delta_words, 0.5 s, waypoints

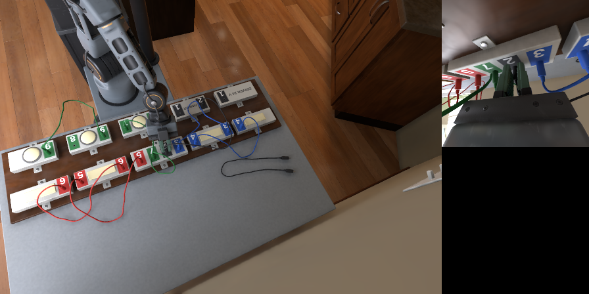R -102 821 362, 12 87 -49, 97 0 24, 11. Base. Camera 867, 10 91 41, 99 -11 0

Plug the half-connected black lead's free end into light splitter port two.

R left 3 down 10 near 1 ccw 10 close 11 B500500500
